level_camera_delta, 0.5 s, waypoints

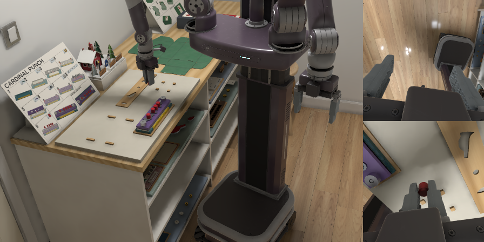R -215 937 1708, 0 100 1, -72 -1 69, 17. L 334 708 1038, 0 100 0, -80 0 60, 94. Base. Camera 1048, -4 56 83, 100 7 0

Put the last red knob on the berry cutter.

R547506396500459500483 L500500499500500500500 B500500500
